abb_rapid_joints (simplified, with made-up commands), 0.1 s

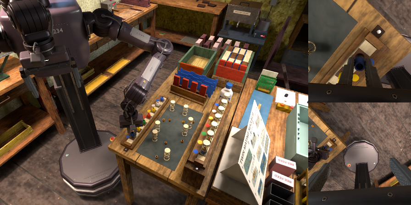R joints 165 -1 -141 98 -24 68 -165, 443 -11 495, 0 0 -100, 0 -100 0, 110. L joints 49 57 -76 109 -76 -27 117, 369 231 64, 0 0 -100, -33 -94 0, 19. Torso joints 791. Base. Camera 986 46 864, -66 33 -68, 43 90 2
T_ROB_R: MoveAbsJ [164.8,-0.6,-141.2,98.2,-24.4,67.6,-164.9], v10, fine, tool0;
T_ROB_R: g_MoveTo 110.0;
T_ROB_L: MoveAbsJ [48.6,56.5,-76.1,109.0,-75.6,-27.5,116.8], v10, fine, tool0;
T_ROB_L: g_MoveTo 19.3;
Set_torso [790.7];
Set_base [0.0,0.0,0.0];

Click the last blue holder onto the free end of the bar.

T_ROB_L: MoveAbsJ [48.3,56.3,-76.3,108.6,-75.0,-27.8,116.4], v20, fine, tool0;
T_ROB_L: g_MoveTo 9.5;
Set_base [0.0,-0.1,0.0];
